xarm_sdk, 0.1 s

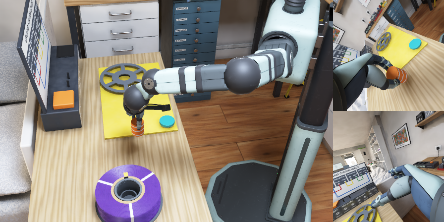R 492 -183 289, 52 81 -27, 86 -47 21, 81, tips 13 -10 103, 18 89 104, 3 90 105, -11 90 102. L 443 425 134, 0 0 -100, -52 85 0, 34, tips 13 -14 105, 20 -61 105, 5 -61 105, -8 -36 47. Base. Camera 74 1264 974, 23 -72 -66, -95 -32 1
right.set_servo_cartesian([491.8, -182.9, 288.9, 142.6, -69.8, 96.8])
right.set_gripper_position(850)
right.move_thumb(12.5, -10.3, 103.3)
right.move_index(17.8, 89.0, 104.3)
right.move_middle(3.3, 89.6, 105.3)
right.move_ring(-10.6, 89.9, 102.2)
left.set_servo_cartesian([442.6, 424.6, 134.5, -179.8, 0.2, -148.6])
left.set_gripper_position(361)
left.move_thumb(12.8, -14.1, 104.5)
left.move_index(19.8, -60.7, 105.3)
left.move_middle(4.9, -61.1, 105.3)
left.move_ring(-8.5, -35.7, 46.8)
base.move(0.0, 0.0, 0.0)

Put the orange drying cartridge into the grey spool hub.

right.set_servo_cartesian([491.8, -182.9, 288.9, 142.4, -69.8, 96.9])
left.set_servo_cartesian([430.9, 480.0, 131.7, -179.8, 0.1, -145.6])
left.set_gripper_position(206)
left.move_thumb(13.9, -29.3, 102.4)
left.move_index(18.8, -52.5, 104.2)
left.move_middle(4.9, -53.9, 103.3)
left.move_ring(-8.4, -35.3, 47.6)
base.move(-0.1, -0.1, 0.0)
